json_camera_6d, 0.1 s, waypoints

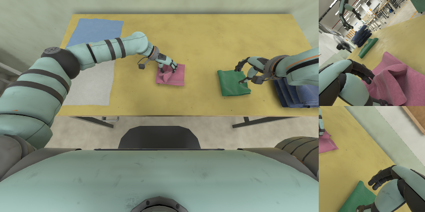R 325 -124 431, 0 30 95, 0 -95 30, 44, tips 13 11 104, 18 68 105, 4 68 105. L 49 -194 591, 24 33 91, -96 -3 26, 45, tips 13 -10 105, 18 -68 106, 3 -68 105. Base. Head 0 63. Camera 1323, 0 -32 -95
{"right": {"position": [0.325, -0.124, 0.431], "rotation": [-1.000, -0.003, 0.000, 0.003, -0.954, 0.300], "gripper": 0.044, "thumb": [0.013, 0.011, 0.104], "index": [0.018, 0.068, 0.105], "middle": [0.004, 0.068, 0.105]}, "left": {"position": [0.049, -0.194, 0.591], "rotation": [-0.114, 0.942, -0.315, -0.965, -0.030, 0.261], "gripper": 0.045, "thumb": [0.013, -0.010, 0.105], "index": [0.018, -0.068, 0.106], "middle": [0.003, -0.068, 0.105]}, "base": [0.000, 0.000, 0.000], "head": [-0.001, 1.100]}

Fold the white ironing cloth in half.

{"right": {"position": [0.325, -0.124, 0.432], "rotation": [-1.000, -0.003, 0.000, 0.003, -0.954, 0.300], "gripper": 0.045, "thumb": [0.013, 0.011, 0.104], "index": [0.018, 0.069, 0.105], "middle": [0.004, 0.069, 0.105]}, "left": {"position": [0.074, -0.181, 0.581], "rotation": [-0.115, 0.941, -0.318, -0.966, -0.031, 0.257], "gripper": 0.045, "thumb": [0.013, -0.010, 0.105], "index": [0.018, -0.068, 0.106], "middle": [0.003, -0.068, 0.105]}, "base": [-0.001, 0.000, 0.000], "head": [-0.002, 1.099]}
